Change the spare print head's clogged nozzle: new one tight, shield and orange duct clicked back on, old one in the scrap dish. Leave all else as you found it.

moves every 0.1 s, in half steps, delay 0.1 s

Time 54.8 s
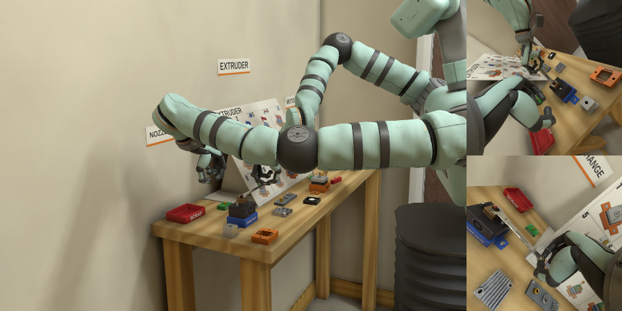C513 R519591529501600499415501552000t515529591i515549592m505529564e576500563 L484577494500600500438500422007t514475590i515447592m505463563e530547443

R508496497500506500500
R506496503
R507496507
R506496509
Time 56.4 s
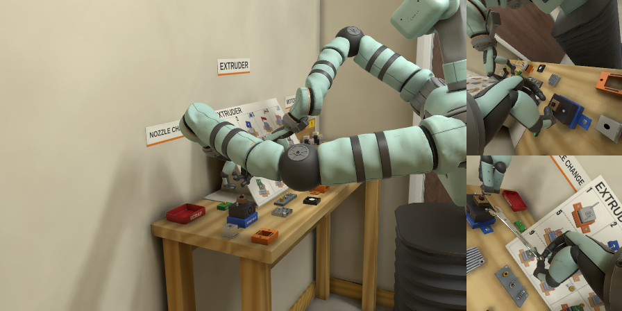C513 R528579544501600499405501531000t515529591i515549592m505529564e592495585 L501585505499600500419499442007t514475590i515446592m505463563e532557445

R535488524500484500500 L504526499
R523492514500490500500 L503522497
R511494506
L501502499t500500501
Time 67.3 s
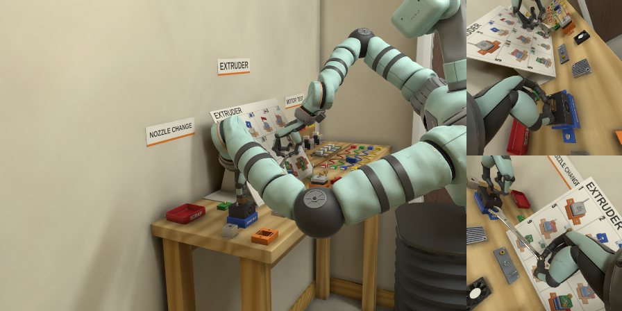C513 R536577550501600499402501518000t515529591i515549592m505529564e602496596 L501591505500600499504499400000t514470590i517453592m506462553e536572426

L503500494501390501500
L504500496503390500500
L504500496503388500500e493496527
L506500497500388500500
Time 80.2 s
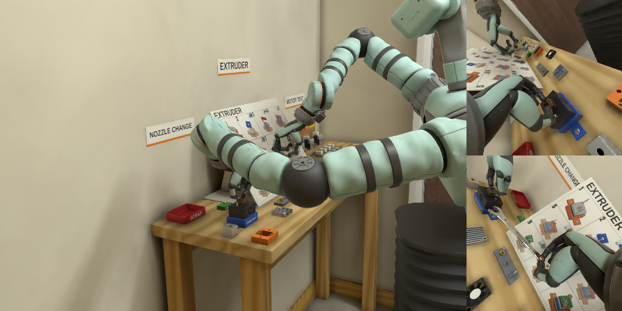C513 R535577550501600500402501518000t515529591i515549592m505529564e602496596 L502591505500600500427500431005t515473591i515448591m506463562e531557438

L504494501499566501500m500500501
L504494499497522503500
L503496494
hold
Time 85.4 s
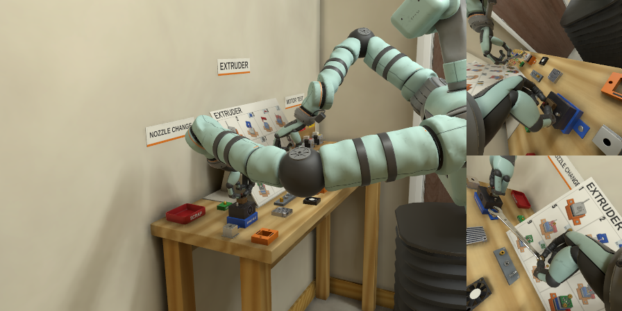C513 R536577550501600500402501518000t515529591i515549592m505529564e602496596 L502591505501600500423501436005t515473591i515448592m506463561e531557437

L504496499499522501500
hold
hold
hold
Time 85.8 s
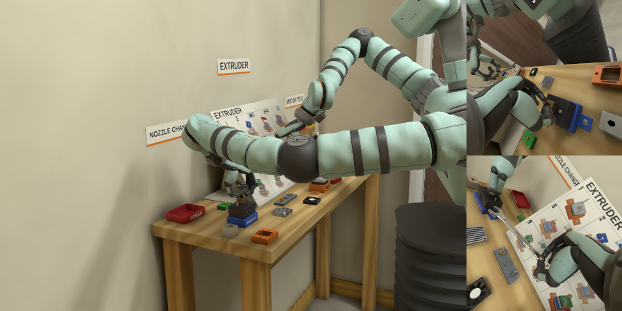C513 R536577550501600500402501518000t515529591i515549592m505529564e602496596 L502591505500600500412500453005t515473591i515448592m505463562e532553447

hold
Lt500495500i501505500
hold
L504496499i500505500
Lt500502500i500505500
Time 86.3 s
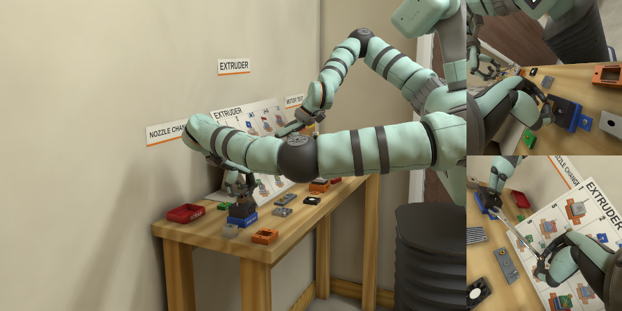C513 R536577550501600499402501518000t515529591i515549592m505529564e602496596 L502591505500600500412500453001t515471591i516451592m505463562e532553447

Lt500500499i500502499
L503496497499492501500t501496497i501505497m500500498
L500498497499452501500t501491495i502507495m501500497
L500498497501406501500
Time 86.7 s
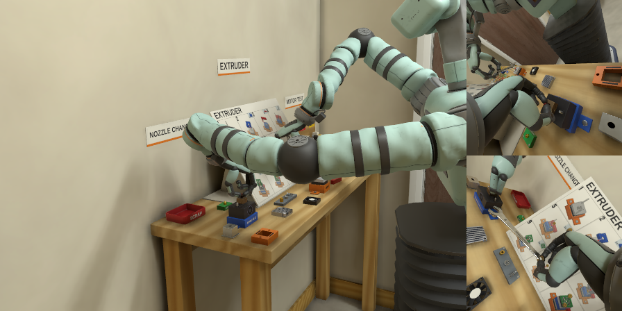C513 R536577550501600499402501518000t515529591i515549592m505529564e602496596 L502590506500600499416499446000t515471590i516453592m505463561e531553446

L500498494501388501500t500491496i501508495m500500497
L501498493501384501500e510530402
L503498494501384501500t501491496i500509495m500500497
L501498496503384503500
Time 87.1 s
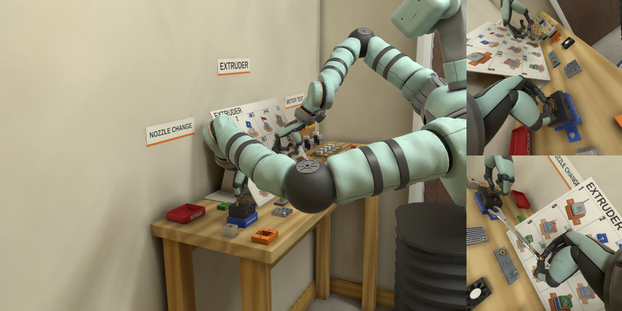C513 R536577550501600500402501518000t515529591i515549592m505529564e602496596 L501590505499600498485498401000t515470590i515452592m505463558e532560424

L501498496504384501500
L504498496503386500500i502510494m500500498e500486489
L504498496501384501500
L506498497501384501500
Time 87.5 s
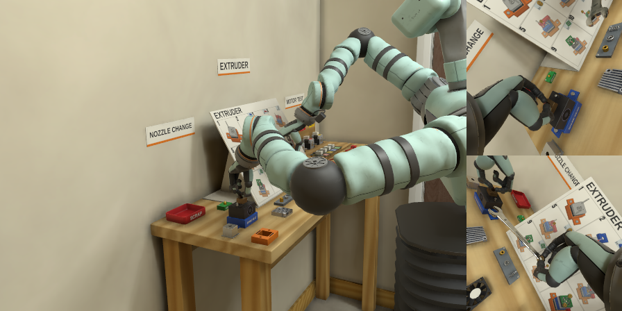C513 R536577550501600500402501518000t515529591i515549592m505529564e602496596 L501590505500600498567499425000t515469590i515452592m506463555e533557415

L506498497501384501500t501493497m500499498
L504498499501384501500
L504498499500384503500
L504498499500392503500
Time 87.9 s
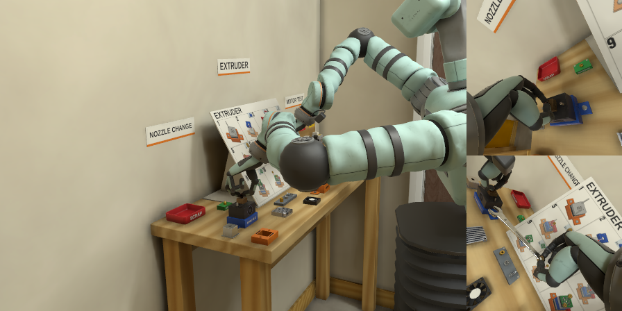C513 R536577550501600500402501518000t515529591i515549592m505529564e602496596 L502590504500600500599500516000t515469590i515452592m505462553e530548433

L504496499500432503500
L503496497499476501500
hold
hold
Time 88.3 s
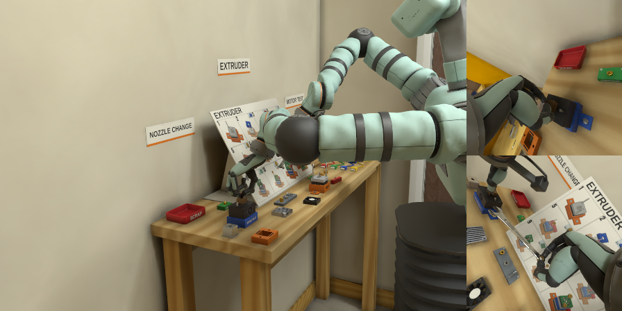C513 R536577550501600499402501518000t515529591i515549592m505529564e602496596 L502590504500600500590500544000t515469590i515452592m505462553e530542440

Lt500495498i502508495
L503498500500502500500t500498499i501503498
L503498500500504500500t500501500i500499500
L501498499500514500500t500502500
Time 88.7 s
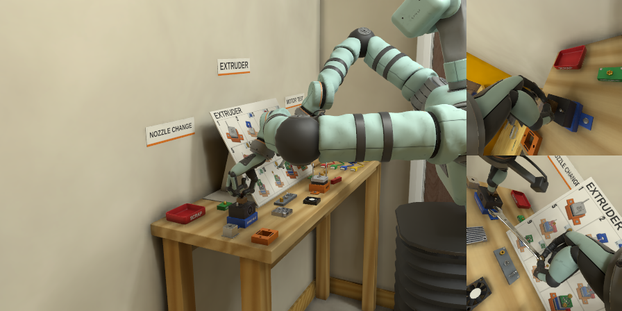C513 R536577550501600500402501518000t515529591i515549592m505529564e602496596 L502590504500600500590500543000t515469590i516452592m505462553e530542440

L501498499500554500500t500503500i499498500
L501498499499594499500t500503500i499497500
L500498497500610500500
L500498497501616499500i500498500
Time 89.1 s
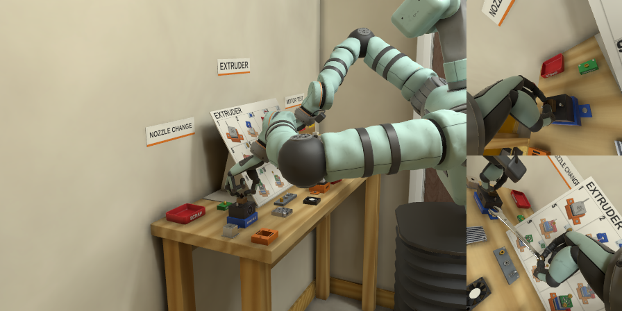C513 R536577550501600499402501518000t515529591i515549592m505529564e602496596 L502591505501600499600499495004t515472590i515449592m505462553e530550431

L501496499501618499500m500500501
L500496500500616500500m500501504
L499498501500616500500i500500499m500500505
L500498503501616499500m500500505
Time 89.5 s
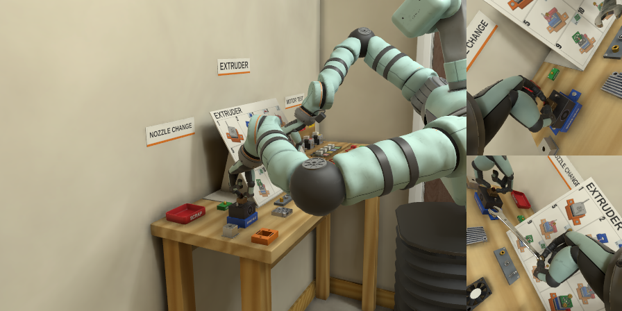C513 R536577550501600500402501518000t515529591i515549592m505529564e602496596 L502591504500600498559498419005t515473590i515448593m505463555e533557416

L501496501503614497500m500500505
L503496503501614499500t500500501m500501504
L503496503501616499500m500500503
L504496501501616499500m500500502
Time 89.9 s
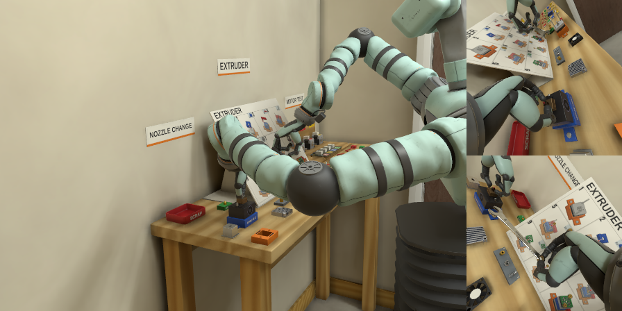C513 R536577550501600500402501518000t515529591i515549592m505529564e602496596 L501591505500600499475499403005t515473590i515448592m505464561e533560421

L504496501500616500500
L504496501499608501500t499500500
L506494500499566501500
L504494499499522501500
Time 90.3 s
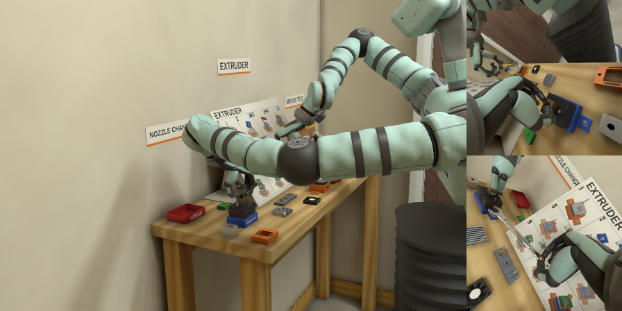C513 R536577550501600500402501518000t515529591i515549592m505529564e602496596 L502591506500600501412500452005t515473591i515448592m505463562e531553444

hold
L503496497499500501500
L503498497t500498500i500503500
Lt500496500i500505500
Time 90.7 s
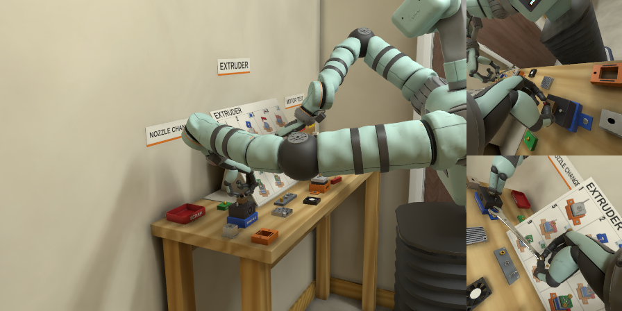C513 R536577550501600500402501518000t515529591i515549592m505529564e602496596 L502590505500600500410500456005t515473591i515448592m505463562e532552448

Lt500496500
Lt500496500i501505500
Lt500502500i500501500
L506498497t501498498i501503498m500500499
L504498499500492500500t501495496i501506496m500500497
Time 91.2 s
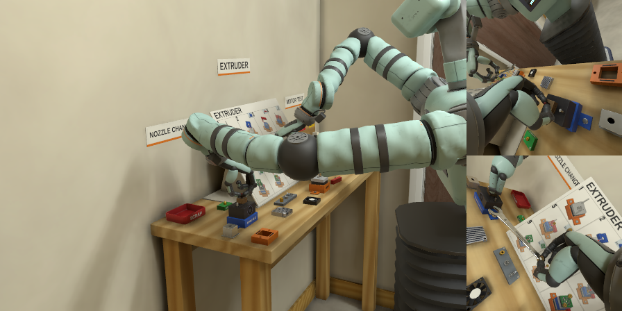C513 R536577550501600500402501518000t515529591i515549592m505529564e602496596 L502590505500600500410499456000t514470591i515452592m506463562e532552448

L503498497500450500500t501491495i501507495
L501498496499406501500t501492496i501506496m500500497
L500498494501388501500t501491496i501508496m500500497
L501498493501384501500
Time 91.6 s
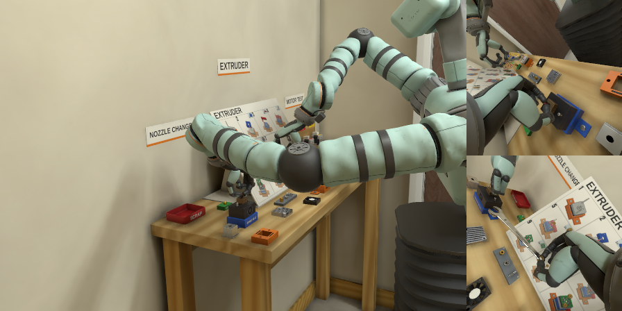C513 R535577550501600499402501518000t515529591i515549592m505529564e602496596 L502591505499600498433498426000t515470590i516453591m506463559e531556436

L503498494501382501500m500500497e510516414
L503498494501382501500i502509495
L503498494504384501500
L504498496503384503500m500500498
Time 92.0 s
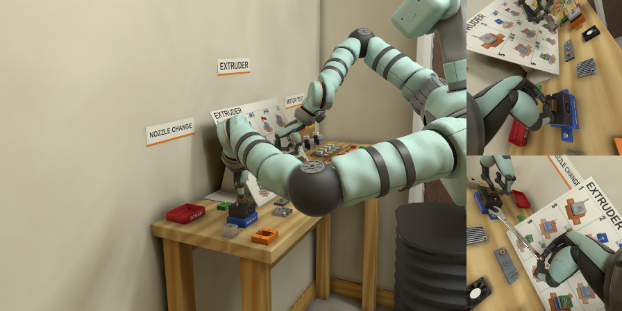C513 R536577550501600499402501518000t515529591i515549592m505529564e602496596 L501590505500600498516498401000t514469590i515452592m506463556e533558417

L506498497501384501500
L506500497501384501500
L506498497501382501500m500499498
L506498497501382501500
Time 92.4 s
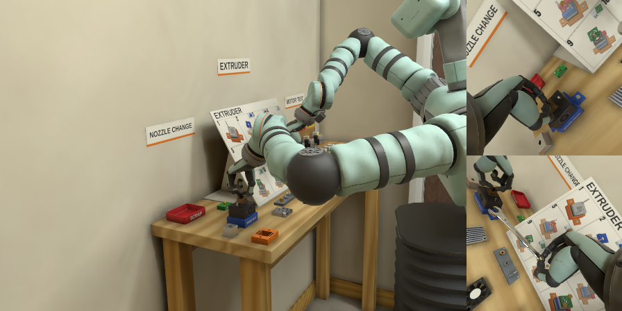C513 R536577550501600500402501518000t515529591i515549592m505529564e602496596 L502590504500600499587499450000t515469590i516452592m506463554e532552419

L507498499500382503500
L506498500499392501500
L504496499499432501500
hold
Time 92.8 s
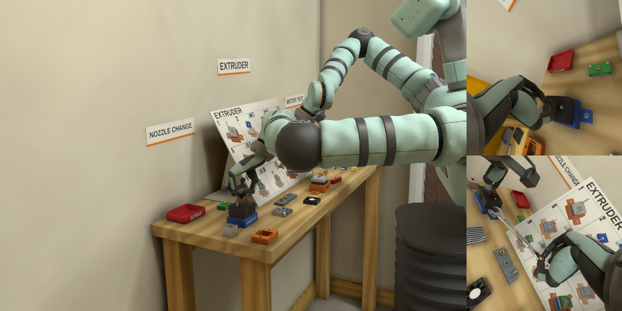C513 R536577550501600500402501518000t515529591i515549592m505529564e602496596 L502590504500600500592500540000t515469590i516452592m506462552e530541440

hold
hold
Lt500496498i500505497
Lt499500500i500501500
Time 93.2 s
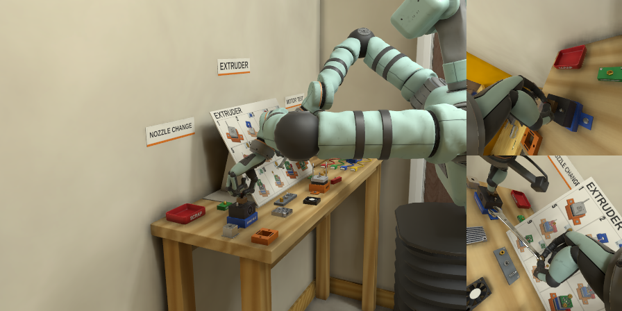C513 R536577550501600500402501518000t515529591i515549592m505529564e602496596 L502590504500600500590500544000t515469590i516452592m506462552e530540440

L503498497500504500500t500501500i500499500
L503498497500514500500t500502500i500498500
L501498499500554500500t500503500i500497500
L501500499500594500500
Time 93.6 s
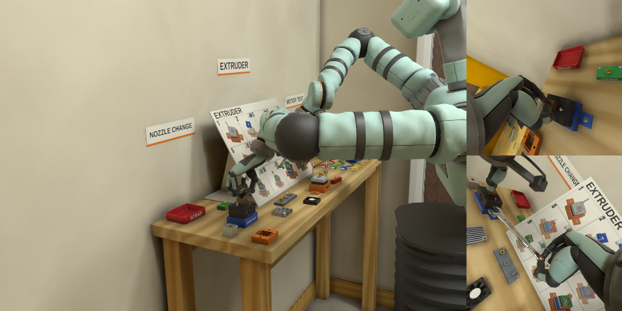C513 R536577550501600499402501518000t515529591i515549592m505529564e602496596 L502590504500600500592500540001t515470590i515451592m506462552e530541439

L500498497500612500500i500498500
L500496497500616500500
L499496499500616500500
L500496500501616499500m500501503
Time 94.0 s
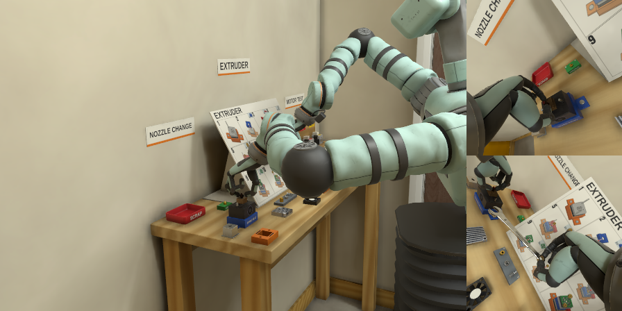C513 R536577550501600500402501518000t515529591i515549592m505529564e602496596 L502591504500600498588499452004t515472590i515448592m506462552e532554418

L500498500501616499500t500501501m500501506
L499498501501616499500m500501507e504526504
L500496503501616499500
L501496501501616499500m500500503
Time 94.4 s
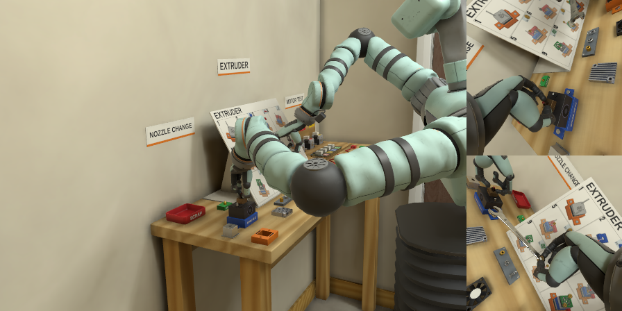C513 R536577550501600500402501518000t515529591i515549592m505529564e602496596 L502591504500600498529498404005t515473590i515447592m506464558e533558415

L503496503501616499500m500500502
L503496503501616499500m500500502
L504496501500616500500
L507496501499608501500
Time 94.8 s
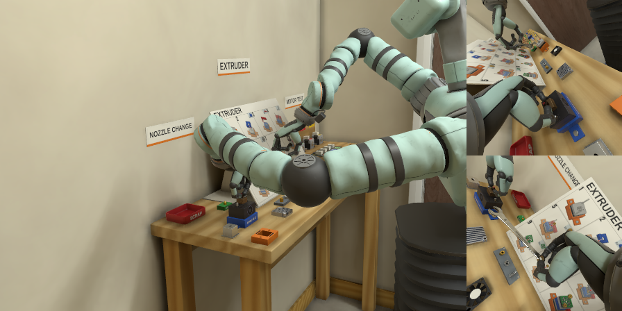C513 R536577550501600500402501518000t515529591i515549592m505529564e602496596 L501591505500600500444500417005t515473591i515447592m506464561e531558431

L506494500499566501500
L504494499499522501500
hold
L501498496499500501500
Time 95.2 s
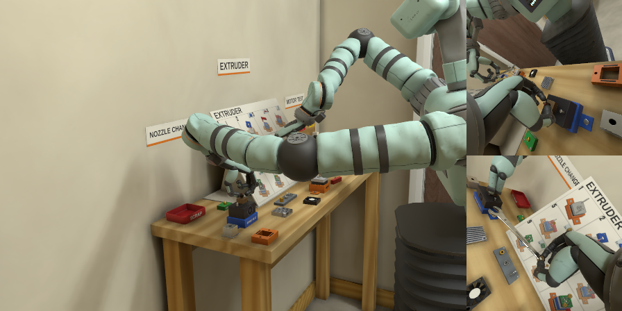C513 R536577550501600499402501518000t515529591i515549592m505529564e602496596 L502590506500600500410500456005t515473591i515447592m506464562e532552447

hold
hold
Lt500498500i500503500
Lt500495500i500506500
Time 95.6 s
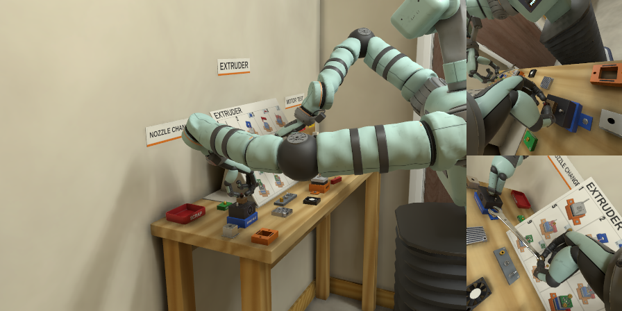C513 R536577550501600500402501518000t515529591i515549592m505529564e602496596 L502590505500600500410500456005t515473591i515447592m506464562e532552448

hold
Lt500499500i501506500
Lt500501499i500501499
L504498499500492500500t501498498i501504497
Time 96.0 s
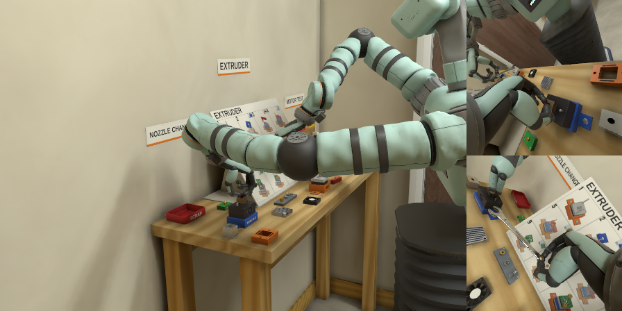C513 R536577550501600500402501518000t515529591i515549592m505529564e602496596 L502590505500600500410499456000t515471591i516453593m506464562e532552448

L503498497500450500500t501493496i501506495m500500498
L501496496500406500500t501491495i502508495m500500497
L500496494501388501500t501491496
L501498493501382501500m500500497
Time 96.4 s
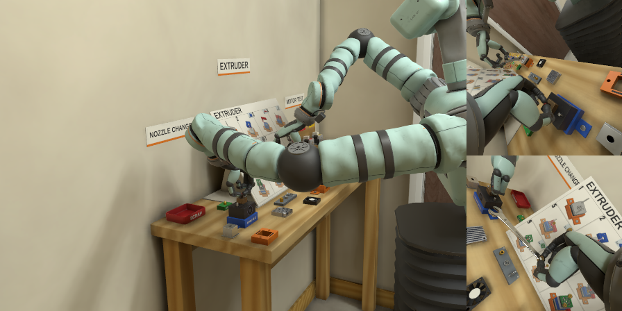C513 R535577550501600499402501518000t515529591i515549592m505529564e602496596 L502590506500600498433499426000t515471590i516453591m506464560e531556436

L503498494501382501500m500500497
L503498494501382501500i499509495e510496434
L504498496503384503500t502492496m500500497
L504498496503384503500
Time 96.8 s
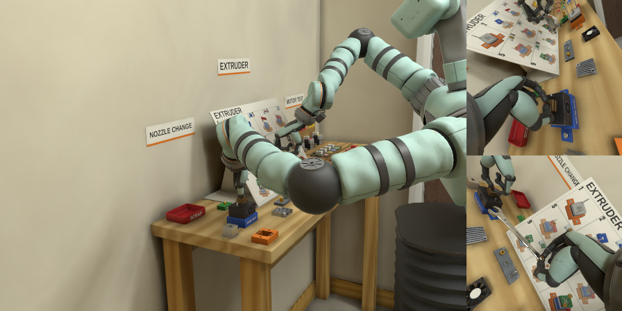C513 R536577550501600499402501518000t515529591i515549592m505529564e602496596 L501590505500600498516498401000t514470590i517453592m506463557e533557417

L504498496503384500500
L504498496501384501500m500499498
L506498497500382503500
L506496497501382501500
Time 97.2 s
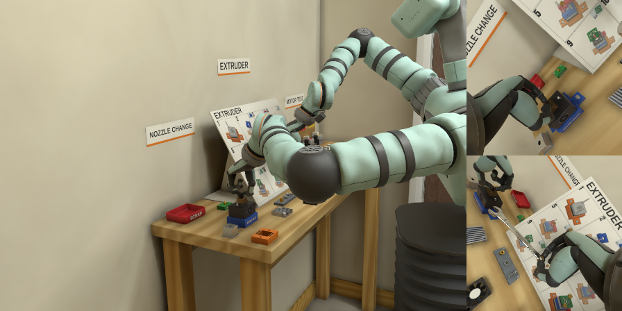C513 R536577550501600500402501518000t515529591i515549592m505529564e602496596 L502590505501600499587499450000t515469590i515452592m506463554e532552419

L506496497501382501500
L507496499500390503500
L504496499497432503500
hold
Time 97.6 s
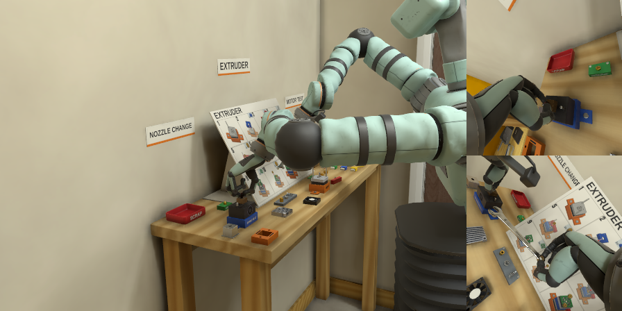C513 R536577550501600500402501518000t515529591i515549592m505529564e602496596 L502590504500600501594499535000t516469590i515452592m506462553e530542437

hold
hold
Lt500496498i501505497
Lt499500500i499500500
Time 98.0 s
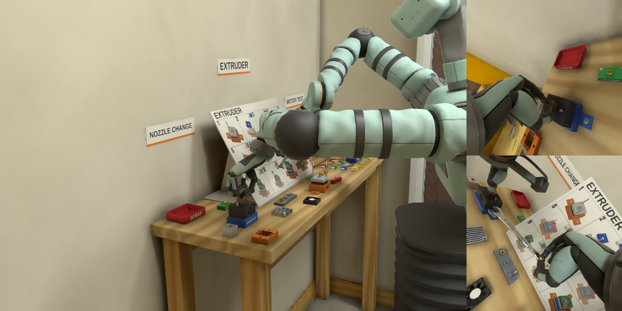C513 R536577550501600500402501518000t515529591i515549592m505529564e602496596 L502590504500600499590500544000t515470590i515452592m506462553e530540440

L504496499500504500500t500501500i500499500
L504496499500514500500t500502500i500498500
L501498499500554500500t500503500i500498500
L501498499501594499500t500503500i500498500
L500498497501612499500t500501500i500498499
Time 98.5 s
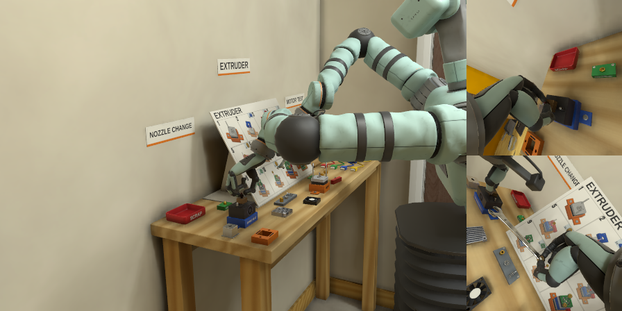C513 R536577550501600499402501518000t515529591i515549592m505529564e602496596 L502590505501600499599500516003t515472590i515449593m506462553e530547431

L500498497500616500500
L499496499500616500500
L500496500501616499500m500501504
L500496500503616500500t500501500m500501506
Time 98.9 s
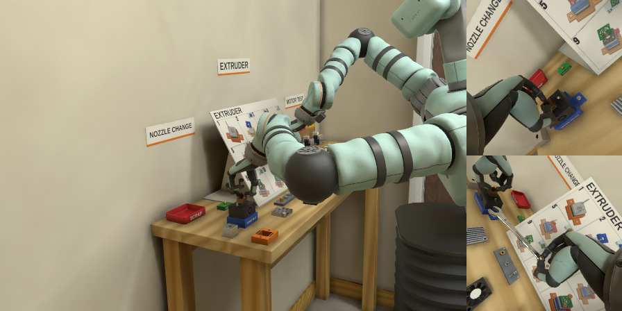C513 R536577550501600500402501518000t515529591i515549592m505529564e602496596 L502590504501600498582498443005t515472590i515448592m506462553e532554418

L499496501503616500500m500501506
L500498503501616499500m500500505
L503496503501614499500
L503496503501616499500
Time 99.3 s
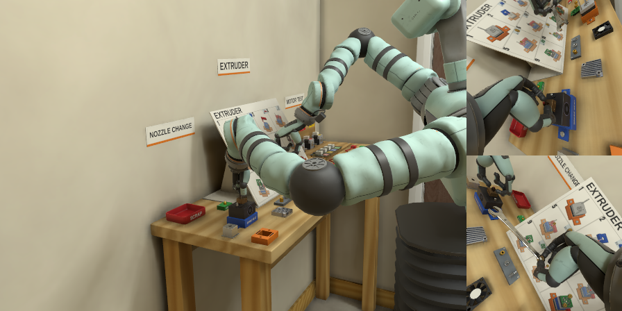C513 R536577550501600500402501518000t515529591i515549592m505529564e602496596 L502590505500600498507498400005t515473590i515448592m506464560e533558417

L504496501500616497500m499500501
L506496503500616500500
L506496500500608500500m500500501
L504496499499566501500
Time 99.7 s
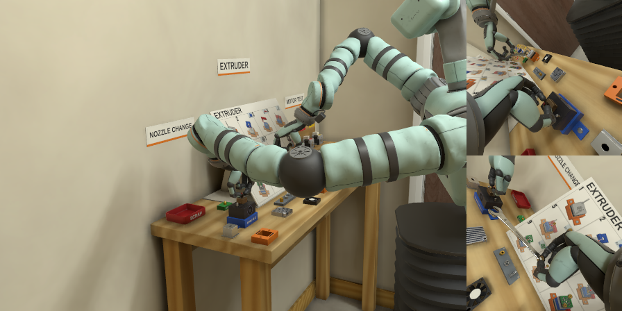C513 R535577550501600500402501518000t515529591i515549592m505529564e602496596 L502590505500600500427500431005t515473590i515448592m505464562e531555438

L504496499497522503500
L503496497499504501500
L501496496
hold
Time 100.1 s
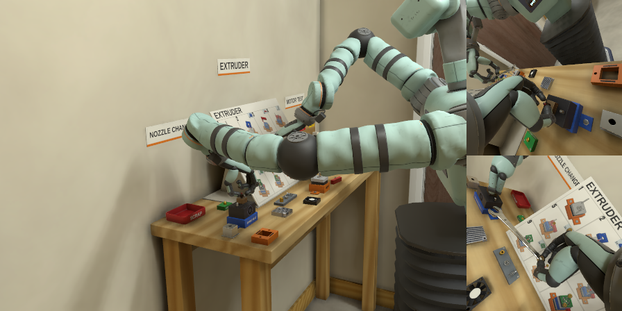C513 R536577550501600500402501518000t515529591i515549592m505529564e602496596 L502590505500600500410500456005t515473590i515448592m506464562e532552448

Lt499498501i500503500
Lt499496501i500505500
hold
Lt500496500i501505500
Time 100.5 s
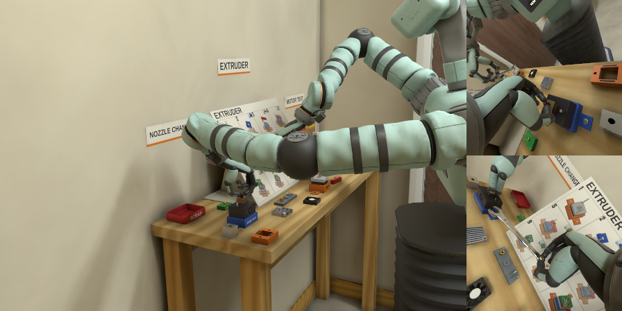C513 R536577550501600499402501518000t515529591i515549592m505529564e602496596 L502590505500600500410500456001t514471591i515451592m506464562e532551448

Lt500502500i500505500
L504498499t500500499i500501499
Lt501496497i501504497m500500499
Lt501491495i501507495m500500497
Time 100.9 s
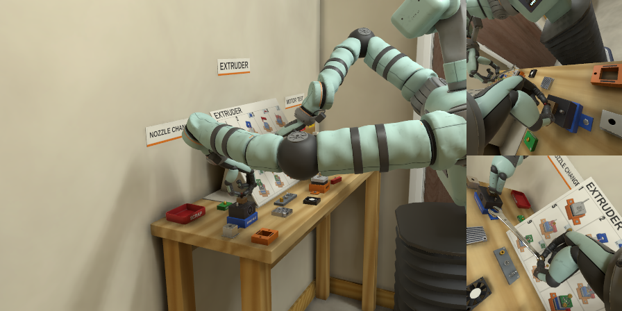C513 R536577550501600499402501518000t515529591i515549592m505529564e602496596 L502590505500600500410500456000t514471590i516453591m506464562e532551448

hold
Lt502490496i502508496m500500497
Lt502490495m500500497
Li502509495
Lm500500497
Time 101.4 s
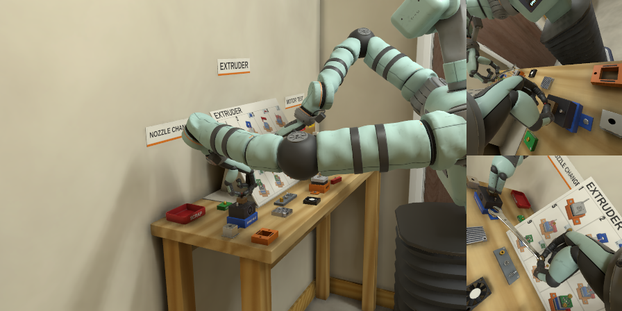C513 R536577550501600499402501518000t515529591i515549592m505529564e602496596 L502590506500600500410500456000t515470590i517454591m506464558e532551448

hold
L504498496500492500500
L503498494499450501500m500500498
L503498494499406501500
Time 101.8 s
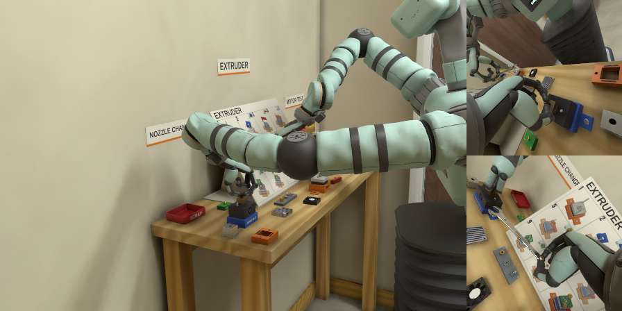C513 R536577550501600499402501518000t515529591i515549592m505529564e602496596 L502590506500600499411500453000t514470590i520454591m506463555e531552447

L501498493501386501500
L501498493503382503500t503490495m500499499
L503498494503382503500
L503498494503384500500e510496434
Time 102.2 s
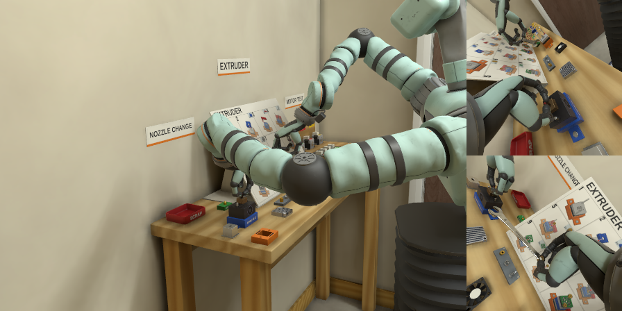C513 R536577550501600499402501518000t515529591i515549592m505529564e602496596 L501590505499600498472498404000t513470590i520454591m506463554e532557424

L506498494503384500500
L506498494501382501500
L507498496501384501500t504491495i497509494m500500499
L506498497503384503500
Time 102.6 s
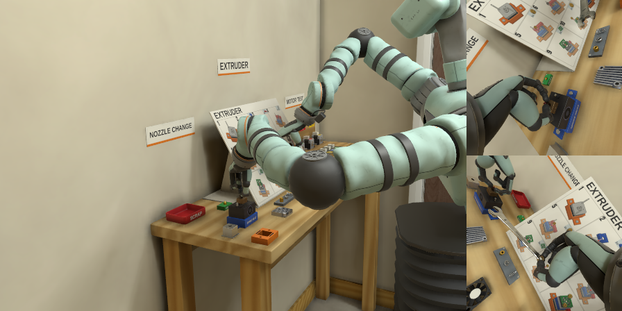C513 R536577550501600500402501518000t515529591i515549592m505529564e602496596 L501590505500600498557498418000t513469590i520454591m506463553e533553415

L507498499503382503500
L508498500501382501500t505491496i496510494
L507498501499384501500
L506496500499392501500
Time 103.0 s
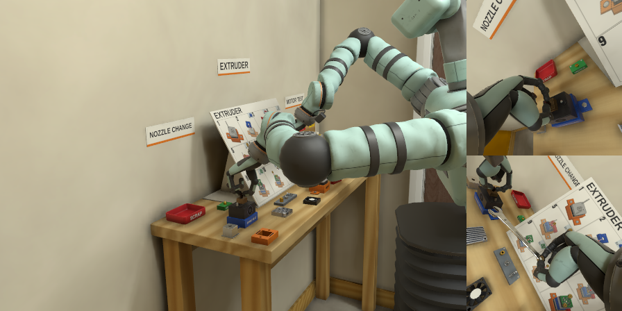C513 R536577550501600500402501518000t515529591i515549592m505529564e602496596 L502590504501600500600499493000t514469590i521453591m506463552e530546427

L504496499500432503500i501510494
L504496499499476501500i502509495
L504496499
L504494499
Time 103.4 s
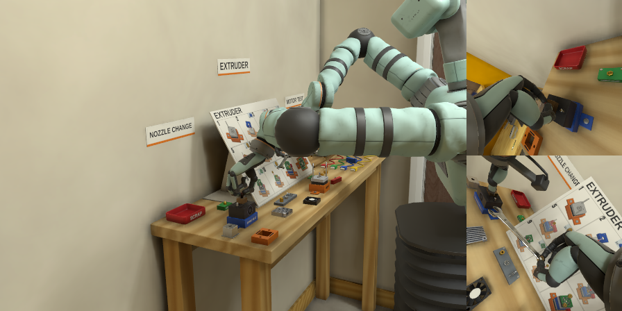C513 R536577550501600500402501518000t515529591i515549592m505529564e602496596 L502590504500600500590500544000t517470591i516453592m506463552e530538440

hold
L503492500
L503490500501504501500
L504488499501508501500
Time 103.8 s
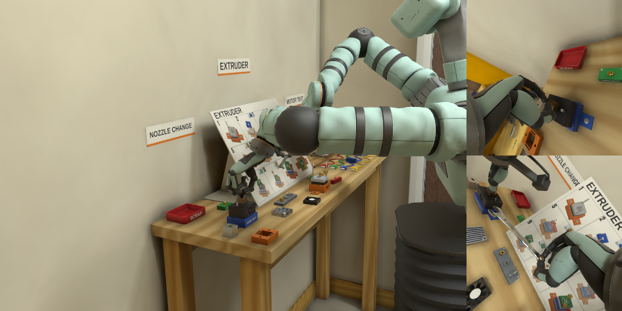C513 R536577550501600500402501518000t515529591i515549592m505529564e602496596 L502589504500600499590500544000t518469591i517453592m506463552e530538441

L504482499500516500500
L501480499500524500500
L500480497499530501500
L500480497500532500500
